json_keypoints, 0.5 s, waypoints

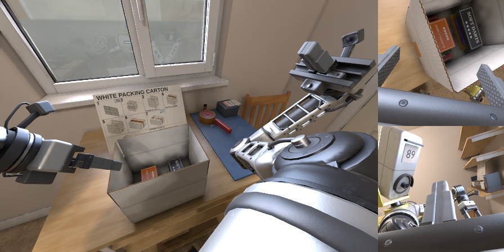R 152 -379 479, 35 83 44, 93 -37 -5, 0. L 392 -15 245, 8 -53 -84, -81 -53 26, 110. Base. Head -42 38. Camera 104 -58 511, 59 -53 -62, -67 -74 0
{"right": {"points": [110.5, -478.2, 426.5, 143.2, -375.0, 479.3, 161.8, -382.3, 478.3]}, "left": {"points": [383.0, 48.9, 346.4, 340.0, -49.6, 262.2, 444.9, 19.3, 228.4]}, "base": [0.0, 0.0, 0.000], "head": [-0.731, 0.664]}

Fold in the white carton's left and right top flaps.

{"right": {"points": [139.9, -461.2, 445.4, 209.0, -362.9, 454.4, 222.3, -373.3, 443.2]}, "left": {"points": [372.6, 17.0, 353.9, 338.0, -72.9, 257.2, 428.5, 16.1, 229.4]}, "head": [-0.727, 0.664]}
